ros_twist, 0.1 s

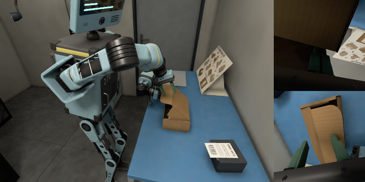R 451 -38 203, 42 0 -91, -91 -1 -42, 50. L 463 99 99, 99 7 -12, -8 99 -8, 2. Base. Camera 472 -774 672, -23 81 -53, 97 25 -4

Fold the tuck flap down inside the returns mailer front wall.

right_twist: {linear: {x: -0.002, y: 0.002, z: -0.105}, angular: {x: 0.00, y: 0.00, z: 0.00}}
right_gripper: {position: 0.050}
left_twist: {linear: {x: 0.000, y: 0.000, z: 0.000}, angular: {x: 0.00, y: 0.00, z: 0.00}}
left_gripper: {position: 0.000}
cmd_vel: {linear: {x: 0.000, y: 0.000}, angular: {z: 0.00}}
